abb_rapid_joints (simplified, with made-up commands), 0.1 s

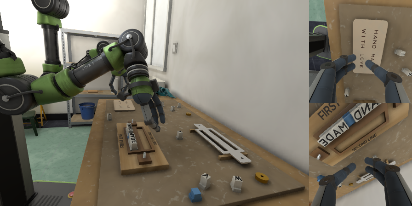R joints -9 17 105 -35 -109 -75, 619 -189 897, 43 13 -89, 17 96 22, 20, tips 0 -19 146, 12 18 147, -12 18 146. L joints -4 -9 139 -11 -91 -167, 413 221 900, -1 0 -100, 97 23 -1, 22, tips 0 20 146, 12 -19 147, -12 -19 146. Torso joints 569. Base. Camera 596 -625 1080, 2 96 -27, 100 0 7
T_ROB_R: MoveAbsJ [-8.8,17.3,104.7,-35.0,-108.6,-75.5], v10, fine, tool0;
T_ROB_R: g_MoveTo 20.3;
T_ROB_R: Set_thumb [0.0,-19.3,145.5];
T_ROB_R: Set_index [11.5,18.0,147.0];
T_ROB_R: Set_middle [-11.5,18.1,146.4];
T_ROB_L: MoveAbsJ [-3.8,-9.3,138.9,-10.9,-91.1,-167.4], v10, fine, tool0;
T_ROB_L: g_MoveTo 21.5;
T_ROB_L: Set_thumb [0.0,20.0,145.8];
T_ROB_L: Set_index [11.5,-18.6,146.8];
T_ROB_L: Set_middle [-11.5,-18.8,146.3];
Set_torso [568.7];
Set_base [0.0,0.0,0.0];

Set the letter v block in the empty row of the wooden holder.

T_ROB_R: MoveAbsJ [-7.6,26.3,91.2,-35.9,-109.3,-49.6], v600, fine, tool0;
T_ROB_R: Set_index [11.5,18.1,146.9];
T_ROB_R: Set_middle [-11.5,18.2,146.3];
T_ROB_L: MoveAbsJ [-3.7,-9.3,139.0,-10.9,-91.1,-167.4], v10, fine, tool0;
T_ROB_L: g_MoveTo 21.4;
T_ROB_L: Set_thumb [0.0,20.0,146.5];
T_ROB_L: Set_index [11.5,-18.4,146.9];
T_ROB_L: Set_middle [-11.5,-18.9,146.2];
Set_base [0.1,0.2,0.0];
